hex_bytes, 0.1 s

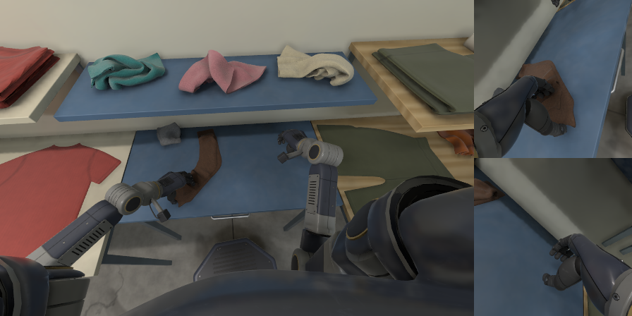R 189 581 407, -4 98 21, -23 -21 95, 42, tips 15 18 124, 21 75 125, 4 75 125, -13 76 122, -28 77 109. L -207 646 246, 4 100 6, -60 7 -80, 76, tips 15 -1 124, 21 -92 126, 4 -92 125, -12 -93 122, -27 -93 108. Base. Head -10 58. Camera 1463, 0 85 53, 100 0 0

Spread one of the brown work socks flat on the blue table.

8008008008008008008F58008008008008008008008008008008008008008008007FB7F28028008008004E780080080080080F7FF800800800800800800800800800800800800800800
